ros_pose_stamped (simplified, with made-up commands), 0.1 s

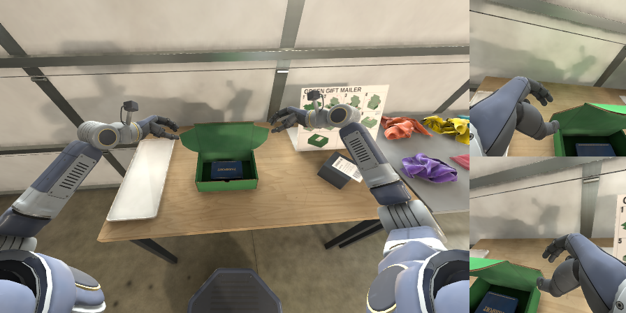R 627 -153 994, 2 74 -67, 100 -3 1, 36, tips 15 21 124, 24 73 125, 6 73 125, -10 40 66, -21 39 60. L 588 228 993, 23 -71 -67, -95 -30 0, 37, tips 15 -21 125, 24 -73 126, 7 -73 125, -10 -41 66, -21 -39 60. Base. Head 0 49. Camera 112 0 1400, 66 0 -75, 0 -100 0
right_pose: {position: {x: 0.6272, y: -0.1529, z: 0.9935}, orientation: {x: -0.654, y: -0.638, z: -0.293, w: 0.282}}
right_gripper: {position: 0.0365}
right_thumb: {thumb_x: 0.0149, thumb_y: 0.0212, thumb_z: 0.1242}
right_index: {index_x: 0.0239, index_y: 0.0726, index_z: 0.1251}
right_middle: {middle_x: 0.0063, middle_y: 0.0727, middle_z: 0.1254}
right_ring: {ring_x: -0.0098, ring_y: 0.0400, ring_z: 0.0661}
right_little: {little_x: -0.0210, little_y: 0.0394, little_z: 0.0597}
left_pose: {position: {x: 0.5881, y: 0.2277, z: 0.9932}, orientation: {x: 0.736, y: -0.540, z: 0.331, w: 0.240}}
left_gripper: {position: 0.0370}
left_thumb: {thumb_x: 0.0150, thumb_y: -0.0208, thumb_z: 0.1247}
left_index: {index_x: 0.0237, index_y: -0.0726, index_z: 0.1255}
left_middle: {middle_x: 0.0066, middle_y: -0.0729, middle_z: 0.1254}
left_ring: {ring_x: -0.0101, ring_y: -0.0406, ring_z: 0.0658}
left_little: {little_x: -0.0213, little_y: -0.0393, little_z: 0.0598}
base: {forward: 0.0000, left: 0.0000, turn_left: 0.000}
head: {pan: 0.001, tilt: 0.852}

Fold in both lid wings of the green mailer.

right_pose: {position: {x: 0.6261, y: -0.1377, z: 0.9809}, orientation: {x: -0.654, y: -0.638, z: -0.294, w: 0.282}}
right_gripper: {position: 0.0362}
right_thumb: {thumb_x: 0.0150, thumb_y: 0.0210, thumb_z: 0.1242}
right_middle: {middle_x: 0.0058, middle_y: 0.0729, middle_z: 0.1254}
right_little: {little_x: -0.0216, little_y: 0.0395, little_z: 0.0593}
left_pose: {position: {x: 0.5921, y: 0.2119, z: 0.9806}, orientation: {x: 0.736, y: -0.539, z: 0.332, w: 0.239}}
left_gripper: {position: 0.0374}
left_thumb: {thumb_x: 0.0150, thumb_y: -0.0216, thumb_z: 0.1242}
left_index: {index_x: 0.0240, index_y: -0.0731, index_z: 0.1251}
left_ring: {ring_x: -0.0101, ring_y: -0.0406, ring_z: 0.0659}
left_little: {little_x: -0.0205, little_y: -0.0386, little_z: 0.0593}
head: {pan: 0.002, tilt: 0.851}
